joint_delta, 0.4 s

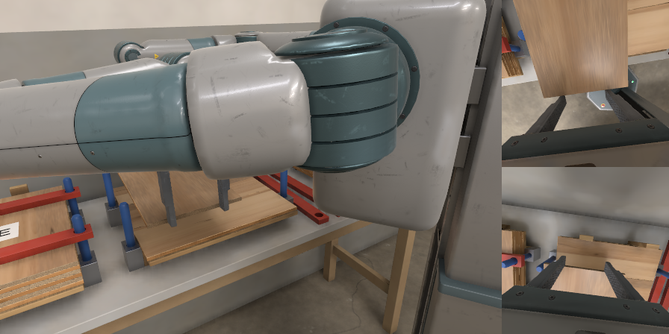R joints 88 28 -88 82 -95 92 -91, 700 -161 189, 3 -3 -100, -57 -82 1, 96. L joints 84 24 -86 139 -90 96 80, 358 75 185, -4 2 -100, -57 -82 1, 97. Torso joints 682. Base. Camera 7 555 524, 40 -83 -39, -90 -43 -2

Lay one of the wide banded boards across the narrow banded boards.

R497495505498521504498499 L502502504499479497501499 B500500500
